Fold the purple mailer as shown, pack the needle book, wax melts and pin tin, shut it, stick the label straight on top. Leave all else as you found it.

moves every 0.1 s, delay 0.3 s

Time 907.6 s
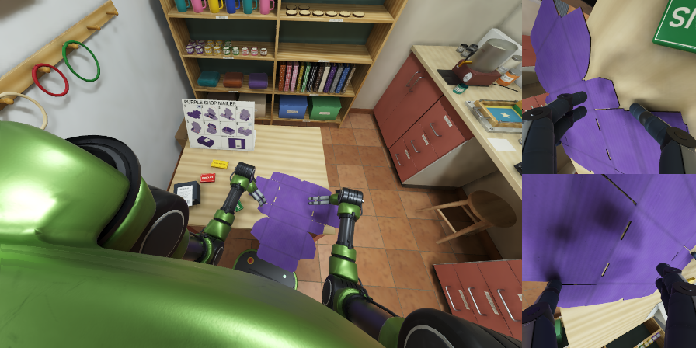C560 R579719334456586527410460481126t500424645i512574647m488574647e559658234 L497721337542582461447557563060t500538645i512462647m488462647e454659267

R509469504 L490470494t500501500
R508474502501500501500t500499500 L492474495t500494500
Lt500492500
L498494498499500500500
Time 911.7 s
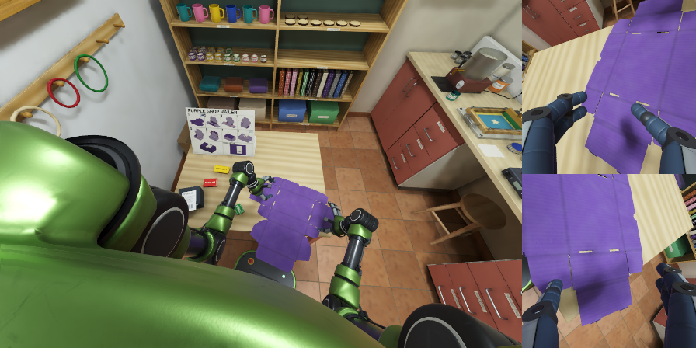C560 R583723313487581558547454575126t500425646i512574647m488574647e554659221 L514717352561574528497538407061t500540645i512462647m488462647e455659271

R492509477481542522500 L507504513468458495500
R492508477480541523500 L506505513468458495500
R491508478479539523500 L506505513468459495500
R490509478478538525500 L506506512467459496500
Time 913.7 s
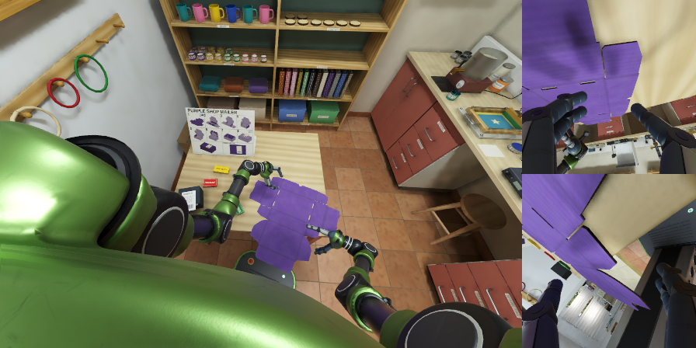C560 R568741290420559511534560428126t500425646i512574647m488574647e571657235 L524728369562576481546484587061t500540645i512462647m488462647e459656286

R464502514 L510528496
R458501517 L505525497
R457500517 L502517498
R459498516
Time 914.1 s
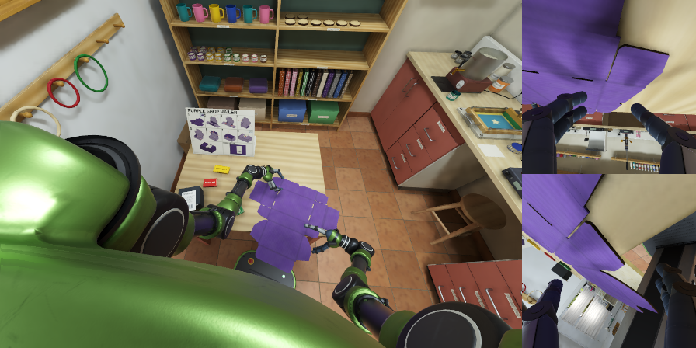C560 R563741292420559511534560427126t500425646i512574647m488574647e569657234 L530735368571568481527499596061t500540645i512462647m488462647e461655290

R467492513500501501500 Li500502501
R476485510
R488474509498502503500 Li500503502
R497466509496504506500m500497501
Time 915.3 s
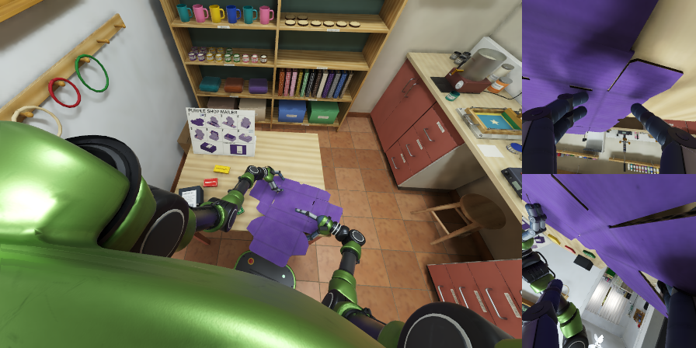C560 R550720306413547512516552416126t500425646i512574646m488576646e557659225 L531739370571568480526502597060t500540645i512464645m488462647e464653297

R521476550483509502500m500489504 Li500496504
R523486554483509500500m500485506 Li500495504
R524498556484509498500i500498501m500479508 Li500493504
R522509556485509496500m500474511 L499513493i500489504
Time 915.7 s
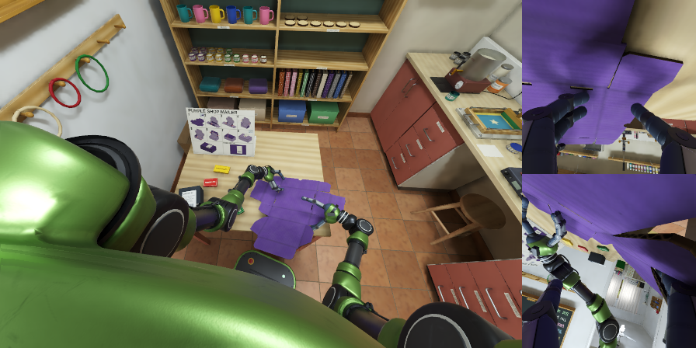C560 R555709317410542512505537407126t500425646i512573647m488584642e559659230 L531738371571568480525502597059t500540645i512465646m488462647e464653298

R520517554487509495500i500492504m500469513 Li500484504
R517523549488510494500i500489505m500465514 Li500477505
R513527542490509493500i500486506m500461515 Li500470506
R509530535491509493500i500480509m500457515 Li500464505
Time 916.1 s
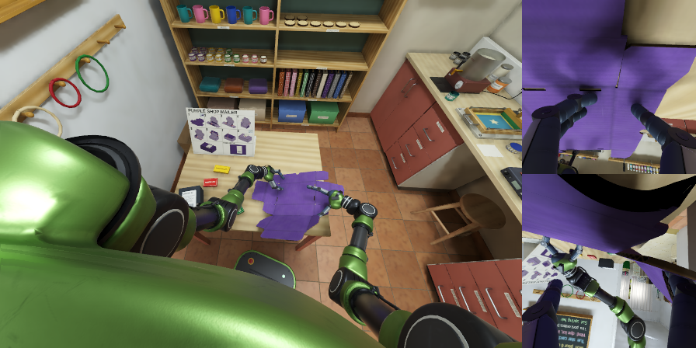C560 R563708332412547510499519402126t500425646i512582643m488591638e566657241 L530738372570568481526501597053t500540645i512478644m488462647e464653298

R506530530493509493500i500475511m500457514 Lt500498500i500458505
R505526521494508494500i500480508m500473506 Li500467500
R500508506500504497500i500486505m500480504 Lt500500501i500469500
R492490492507500500500i500487504m500481503 Li500468499
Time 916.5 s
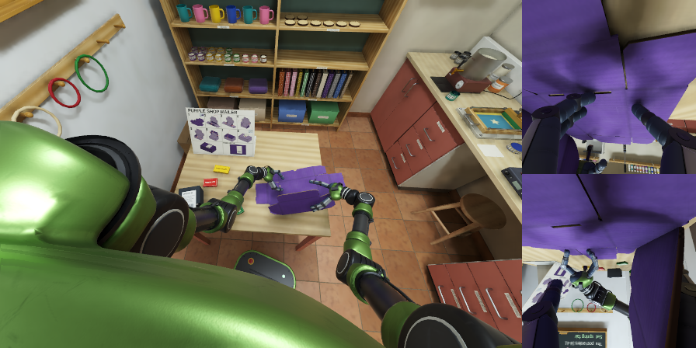C560 R569717344416554509493505400126t500425646i512574647m488565650e574652254 L530739371571569482526499597056t500538645i512470647m488462647e463653295

R483474474514496504500m500483503 Li500467499
R477464460518494507500m500486503 Lt500503501i500466498
R474467450520493507500i500493502m500491502 Li500466498
R476475447519493507500i500497501m500497501 Lt500506501i500467497
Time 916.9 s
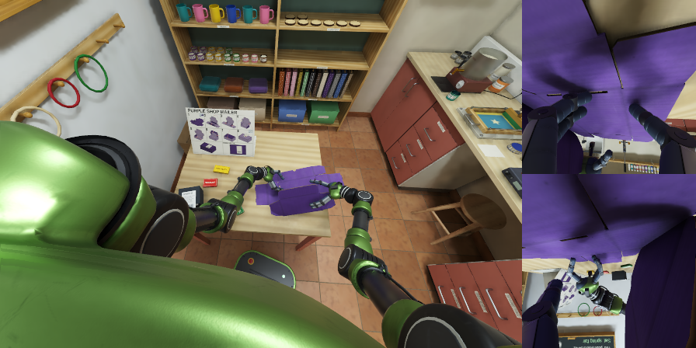C560 R569717344416554509491503400125t500425646i512570648m488563650e574651255 L530739371571569483526498597055t500536645i512468647m488462647e463653295

R483485460i500502499m500502499 Lt500507501i500469497
R491492477507497503500i500505499m500509498 Lt500507500
R497497491503498501500i500507498m500515496 Lt500501500i500486499m500501500
Ri500507498m500515496 Lt500489498i500511501m500507499
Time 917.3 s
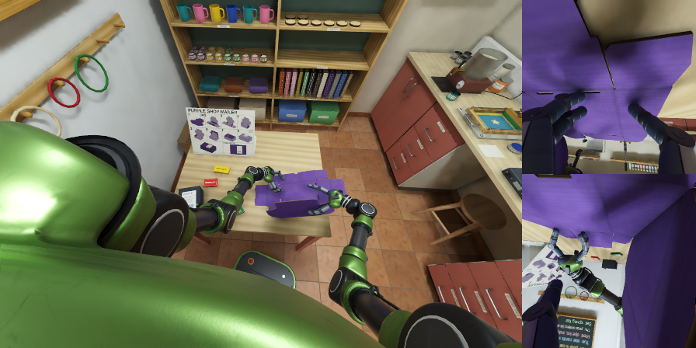C560 R562707330412545513497522402117t500425646i512563650m488556652e566657240 L531739370571568482526499596062t500537646i512455647m488462647e464653295

Ri500506498 Lt500477495i500528500m500515497
Ri500505498m500505498 Lt500469490i500538498m500522495
R499500496501499500500i500504498 Lt500480494m500516497
R495503482505498500500i500504498m500501499 Lt500519504i500515501m500487502
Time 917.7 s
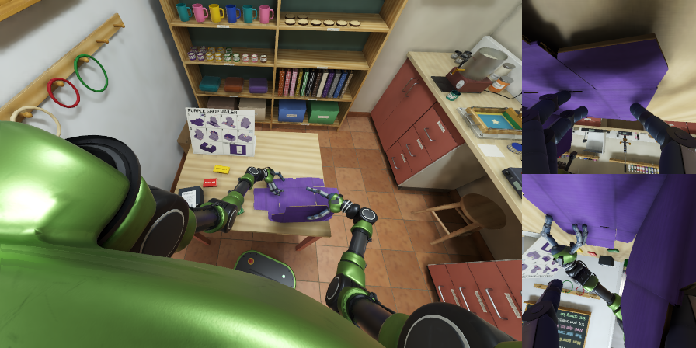C560 R560706326411543513499526403126t500425646i512570648m488570648e563658234 L531740368570568480526501596065t500535645i512441645m488465646e463653295

R493506467508496500500 L500501500i500505502m500481504
R500507460508496500500 L500493500t500523505
R513506461507497500500 L499484498i500503502
R532506462505498500500i500499501 L495474498
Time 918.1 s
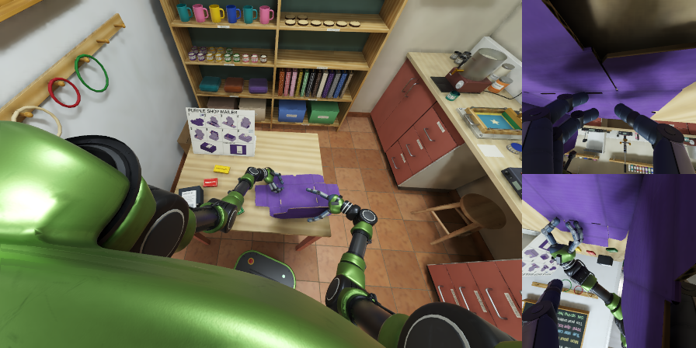C560 R559707322411543513501530405126t500425646i512575646m488573647e562658232 L531740369570568480526502597047t500530644i512462645m488469646e464653295

R546506461503498500500 L489468498i500499500
R549505464502498500500i500498501 L485467499i500497500
R543504470 L483469499
R529503480 L487478500
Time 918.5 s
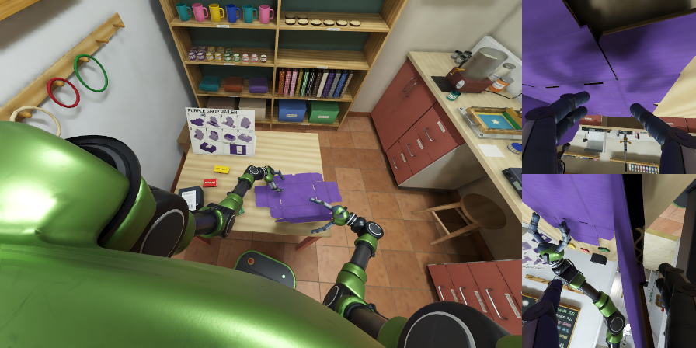C560 R565709310410542513503536407126t500425646i512576646m488574647e560658228 L530735368570568481526500596058t500539645i512465647m488462647e462655291

L492488500
hold
hold
hold
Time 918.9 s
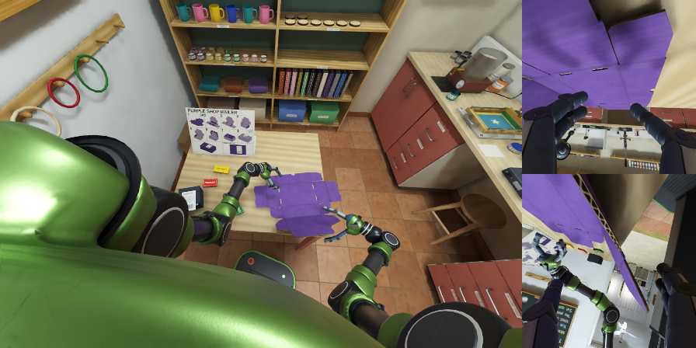C560 R577710302410542513504537407126t500425646i512574647m488574647e565658231 L525726368570568481526500597059t500539645i512462647m488462647e459656285

R503503503507495491500 L494500486501503500500
R506508507514490480500 L489501471503507499500
R510513513524484468500 L481503452505511499500
R513517517530478459500 L476503440507513499500
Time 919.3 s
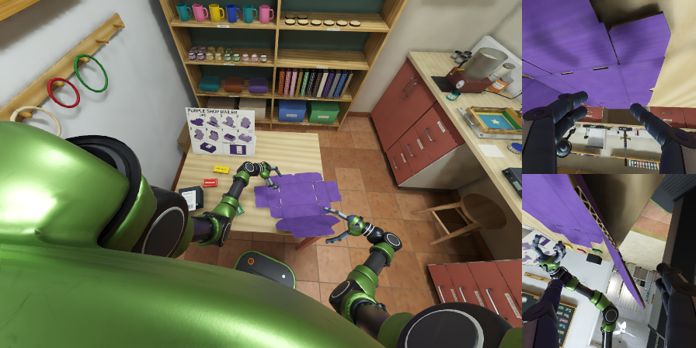C560 R578711301411543512506538408126t500425646i512574647m488574647e566658231 L525726367570568481527499596059t500539645i512462647m488462647e458657283

R516518521535473455500 L474504433508514499500
R517518524536469454500 L475504435507514499500
R517516527537465455500 L480505448506511499500
R516515530536462456500 L486508463504508499500
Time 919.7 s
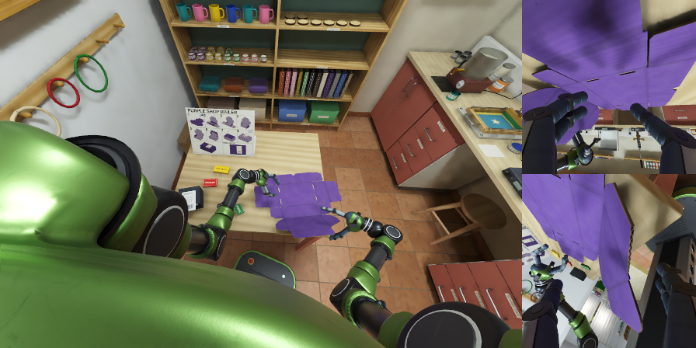C560 R582716305428568512536552423126t500425646i512574647m488574647e567658232 L519727353568569477537494593059t500539645i512462647m488462647e455658273

R514512533535459458500 L492517480502505500500
R512510536534456461500 L497526491
R509507538533453463500 L500529498
R506505539531450465500 L501525500
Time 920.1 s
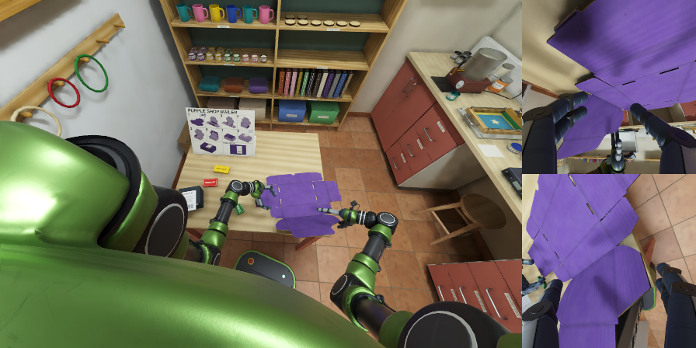C560 R589722316466591525588540475126t500425646i512574647m488574647e567657236 L513730337566571474548488587060t500539645i512462647m488462647e452658259

R503503540529448466500 L500516500
R501501540527446467500 L500508500
R499500540525445468500
R498499540523443469500
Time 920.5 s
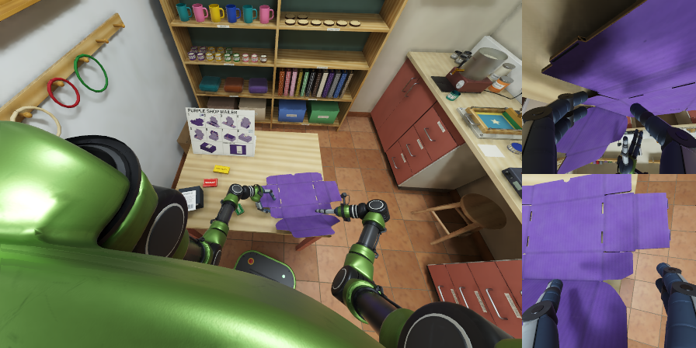C560 R592725329484588544594500534126t500425646i512574647m488574647e569656242 L513738336565571473549488586060t500539645i512462647m488462647e453659262

R497498540521442470500
R497497540519442470500 Li500500499
R496497539518441470500
R495497539518441470500
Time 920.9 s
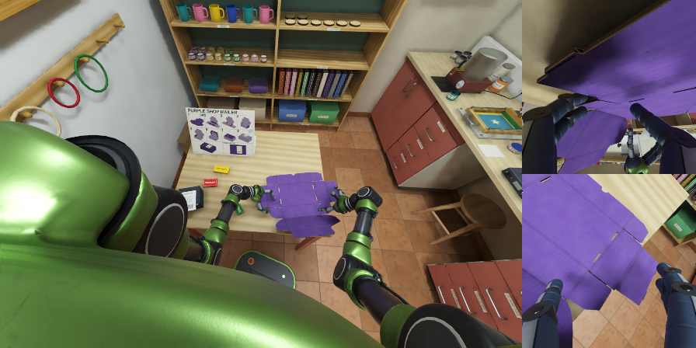C560 R593725341483581556559463572126t500425646i512574647m488574647e570654248 L513738337565571473549488586060t500539645i512462647m488462647e453659263

R493497538517440471500
R492498537517441471500
R490498537518441471500
R489499536518441471500
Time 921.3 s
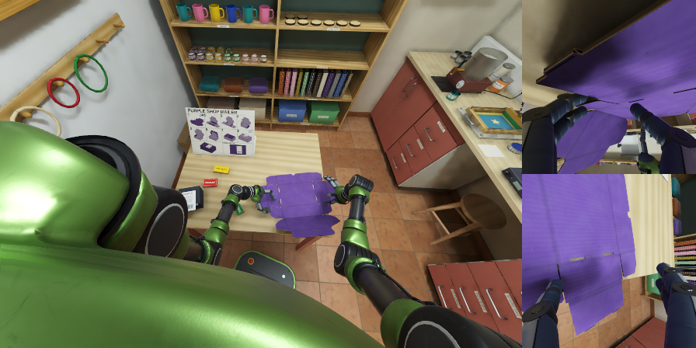C560 R591724354471576558490438578126t500425646i512574647m488574647e571651257 L513739336565571473549488586060t500539645i512462646m488462647e453659262

R488500536518441470500
R488501534518443470500 Li500499501
R489504529516450473500
R491508523513459478500
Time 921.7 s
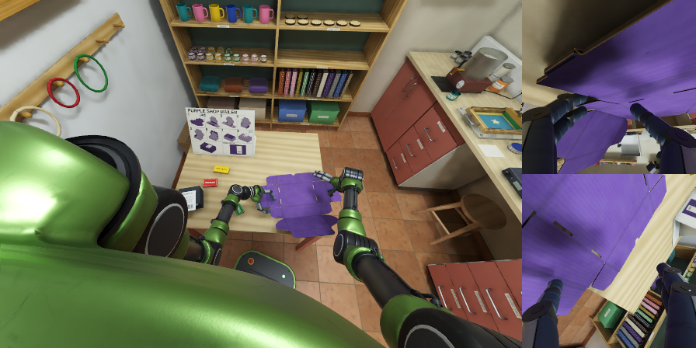C560 R588724366459577549430439537126t500425646i512574647m488574647e571647266 L513739336565571473549488586059t500539645i512462646m488462647e453659262

R493517514509473485500
R495525506
R497528500503494496500
R497524497
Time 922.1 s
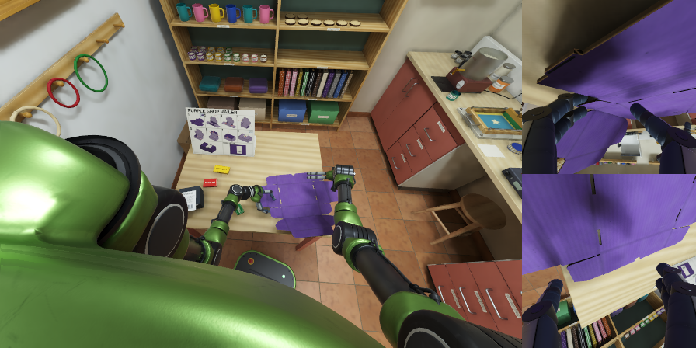C560 R584727376457582538410463479126t500425646i512574647m488574647e570643273 L513739336565571473549488586059t500539645i512462647m488462647e453659262

R498515494 L500500502i500499500
R499508491 L499500506
R499502486 L498500509
R499500481 L496500510
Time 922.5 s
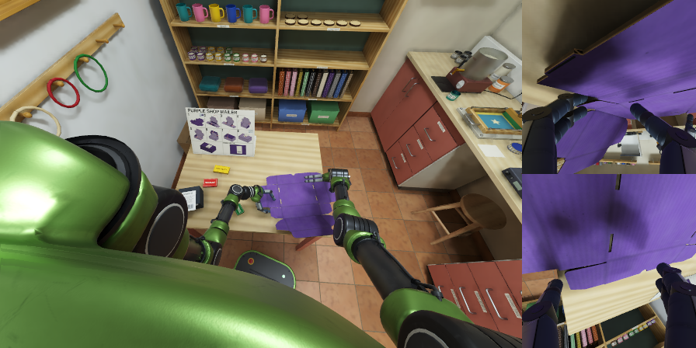C560 R583735376458583538410466473126t500425646i512574647m488574647e571640278 L513739336565571473549488586060t500539645i512462647m488462647e453659262

R499500477 L493500508
R499500474 L490500507i500501500
R499500469 L486500506
R498499464 L483500507
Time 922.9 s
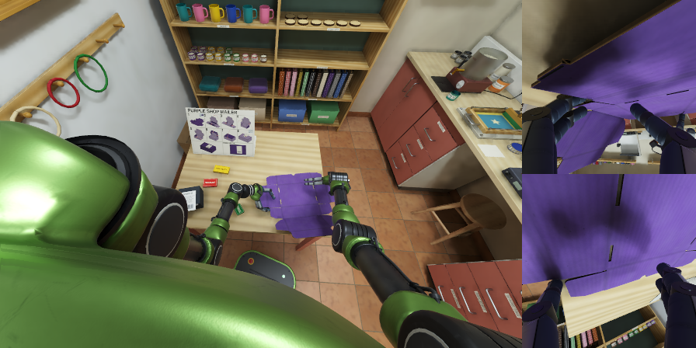C560 R583736372458583538410467474126t500424646i512574647m488574647e570643273 L512739339565571473549488586060t500539645i512461647m488462647e453659265

R497499457t500501500 L481500508
R496499452t500501499 L480500509
R495499448 L480500510
R493499447 L481500510
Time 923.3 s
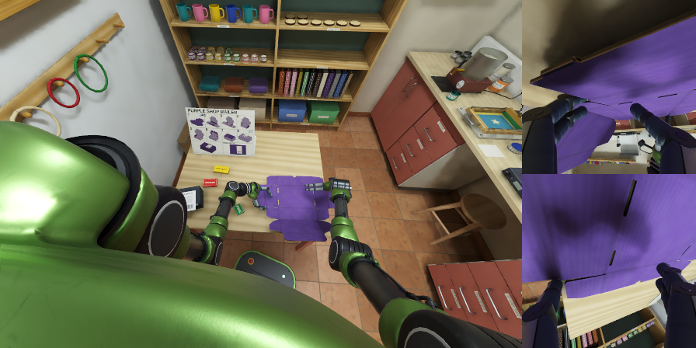C560 R583736360459583538409467474126t500424646i512574647m488574647e566651258 L507739342565571473549488586060t500539645i512462647m488462647e453659267

R492500450 L483500510
R491500454t500500501 L486500509
R492500461 L489500508
R493499467t500500501 L492500507
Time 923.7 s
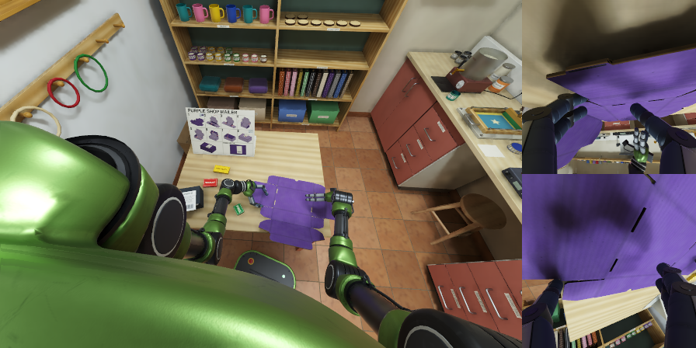C560 R582736346459583538409467474126t500425645i512574647m488574647e563656245 L502739345566571473549488586059t500539645i512462647m488462647e454659269

R494500474 L494500505
R495500480 L496500503i500499500
R496500487 L497500502
R498499493 L498499501
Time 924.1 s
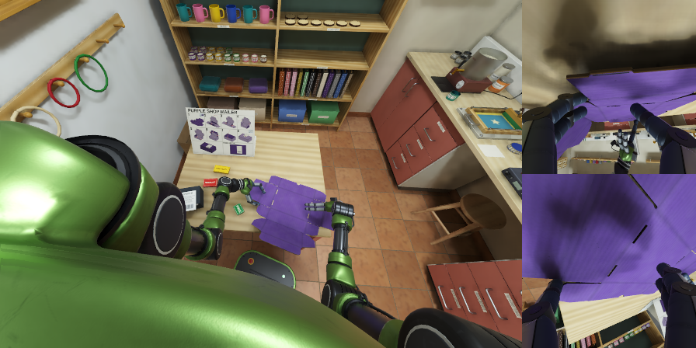C560 R579736333459583538409467474126t500425646i512574647m488574647e558658230 L498739348565571473549488586059t500539645i512462647m488462647e453658273

R501494499 L497494498
R504486502 L495486496
R507476504t500502501 L492476494
R508470504t500501500 L491470494
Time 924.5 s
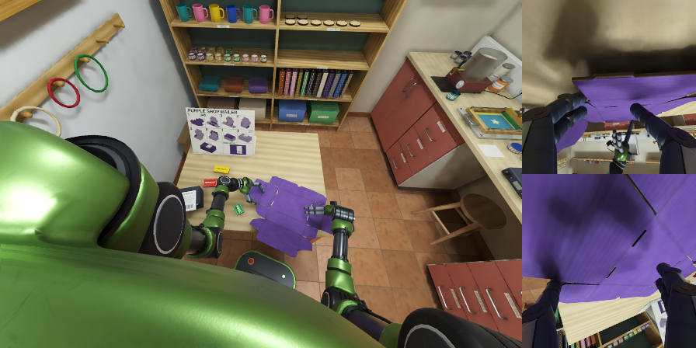C560 R578735330458583538409467474126t500424645i512574647m488574647e557659227 L497738348565571473549488586060t500539645i512462646m488462647e453658273

R506476503 L493476495
R504485501
Rt500499500 L499494498
hold
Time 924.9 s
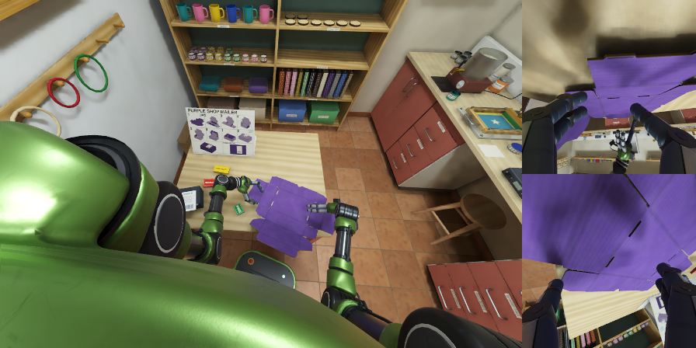C560 R581728331458583538410467474126t500426646i512574647m488574647e557659227 L495731347565571473549488586060t500539645i512462646m488462647e453659269

R500499500
hold
hold
hold
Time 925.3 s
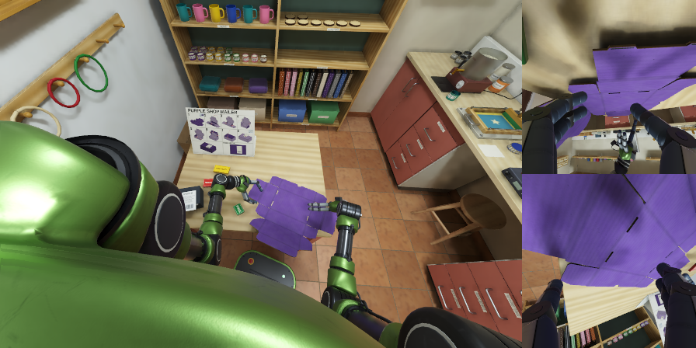C560 R581726332458583538410466474126t500425646i512574647m488574647e557659227 L495729347565571473549488586060t500539645i512462646m488462647e453659267

R489497492498498501500 L512499506499501499500
R476493484496496502500 L526499513497502497500
R460489474493494503500 L543499523494502496500
R448486468491492503500 L555499529491502496500
R441483463490490504500 L563499533490501497500
R439482460490489504500 L565499533490500498500
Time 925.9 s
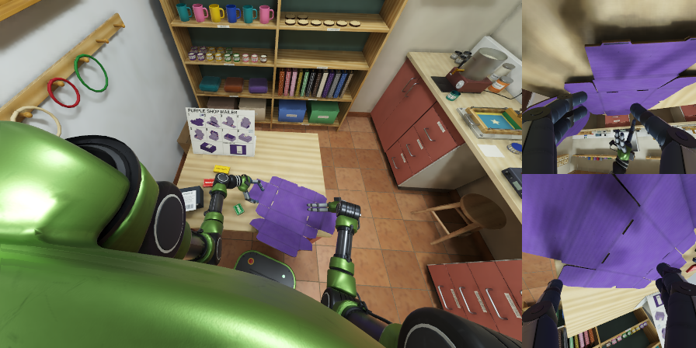C560 R577725329456583535411465472126t500425646i512574647m488574647e556659224 L499729349566569471550489586060t500539645i512462646m488462647e454658273

R438481458490489505500 L558507524492499499500
R438481457490489505500 L547515513494499500500
R437481457491488506500 L533522502
R437481457491487506500 L521524497499499500500
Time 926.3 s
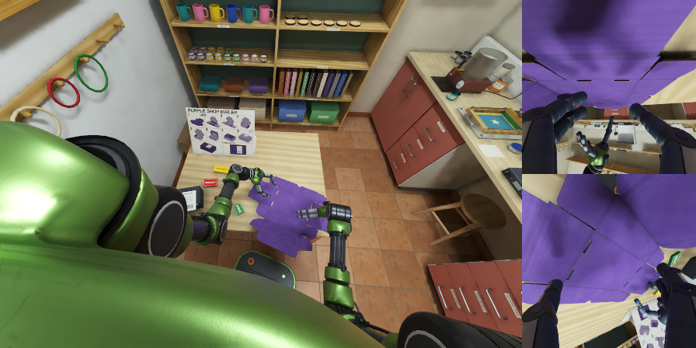C560 R561721319452584523414460468126t500425646i512574647m488574647e554658216 L516729358568564463551496586060t500539645i512462646m488462647e457656287

R437481457492486505500 L511524496
R437482457492484503500 L504523498
R437485456495481499500 L501516499
R439488457497478496500
